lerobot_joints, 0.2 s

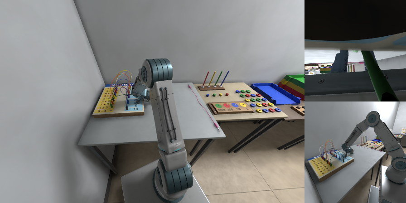R joints 9 35 11 106 -69 60 -47, 573 -172 18, 7 -74 -67, 100 9 0, 26. Torso joints 371. Base. Head -23 43. Camera 0 117 588, 67 -29 -68, -39 -92 0
{"j1.pos": 8.9, "j2.pos": 34.9, "j3.pos": 10.6, "j4.pos": 106.1, "j5.pos": -68.6, "j6.pos": 60.3, "j7.pos": -47.3, "grip.pos": 23, "t1.pos": 370.7, "forward.pos": 0.0, "left.pos": 0.0, "turn_left.pos": 0.0, "pan.pos": -23.2, "tilt.pos": 42.9}

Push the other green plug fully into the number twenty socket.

{"j1.pos": 8.9, "j2.pos": 34.9, "j3.pos": 10.5, "j4.pos": 106.0, "j5.pos": -68.6, "j6.pos": 60.3, "j7.pos": -47.3, "grip.pos": 0, "t1.pos": 370.7, "forward.pos": 0.0, "left.pos": 0.0, "turn_left.pos": 0.0, "pan.pos": -23.2, "tilt.pos": 42.9}
